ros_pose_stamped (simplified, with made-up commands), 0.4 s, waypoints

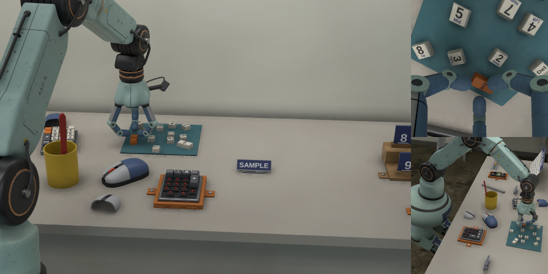R 526 -119 821, -1 1 -100, -99 -12 1, 24, tips 0 -20 133, 17 10 132, -17 10 132. Base. Camera -994 -470 1592, 89 10 -45, 11 -99 0
pose: {position: {x: 0.5265, y: -0.1192, z: 0.8213}, orientation: {x: 0.749, y: -0.663, z: -0.007, w: 0.001}}
gripper: {position: 0.0242}
thumb: {thumb_x: 0.0000, thumb_y: -0.0204, thumb_z: 0.1328}
index: {index_x: 0.0174, index_y: 0.0100, index_z: 0.1324}
middle: {middle_x: -0.0173, middle_y: 0.0099, middle_z: 0.1324}
base: {forward: 0.0000, left: 0.0000, turn_left: 0.000}

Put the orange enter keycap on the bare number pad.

pose: {position: {x: 0.5267, y: -0.1197, z: 0.8071}, orientation: {x: 0.750, y: -0.661, z: -0.002, w: 0.000}}
gripper: {position: 0.0247}
index: {index_x: 0.0172, index_y: 0.0100, index_z: 0.1324}
middle: {middle_x: -0.0172, middle_y: 0.0100, middle_z: 0.1324}
base: {forward: 0.0000, left: 0.0002, turn_left: 0.000}
